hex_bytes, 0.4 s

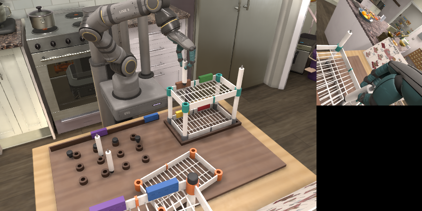R 79 383 779, -1 100 0, 75 1 -66, 9, tips 13 26 104, 21 46 105, 5 48 105. Base. Camera 663, -2 57 82, 100 3 0

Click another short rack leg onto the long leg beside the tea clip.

C8B91579E806805611FFF800800800800800800800800800800800800
